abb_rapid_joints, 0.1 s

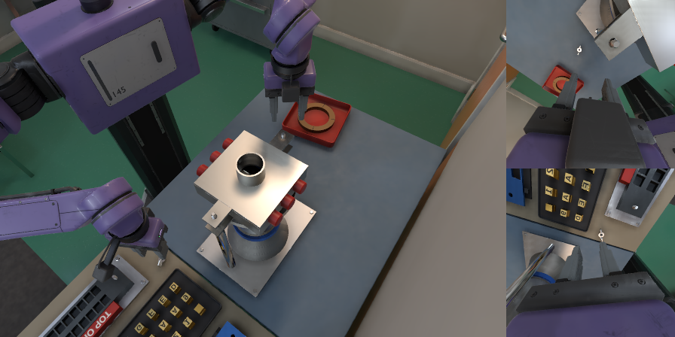R joints 94 56 87 113 -54 -108 -40, 463 -207 153, 0 0 -100, -75 -66 0, 34. L joints 144 41 49 109 -25 -95 39, 455 183 277, 0 0 -100, -63 -78 0, 48. Torso joints 740. Base. Camera 805 -171 823, -45 31 -84, 65 76 -6
T_ROB_R: MoveAbsJ [93.9,56.4,86.7,113.3,-53.5,-108.2,-39.8], vmax, fine, tool0;
T_ROB_R: g_MoveTo 33.9;
T_ROB_L: MoveAbsJ [143.9,41.3,48.7,109.2,-25.4,-94.7,39.3], vmax, fine, tool0;
T_ROB_L: g_MoveTo 47.9;
Set_torso [739.5];
Set_base [0.0,0.0,0.0];

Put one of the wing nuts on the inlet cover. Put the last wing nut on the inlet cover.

T_ROB_R: MoveAbsJ [88.2,59.5,86.0,118.5,-61.1,-103.3,-39.8], vmax, fine, tool0;
T_ROB_L: MoveAbsJ [138.7,46.9,43.9,114.0,-37.9,-86.6,32.0], vmax, fine, tool0;
T_ROB_L: g_MoveTo 43.9;
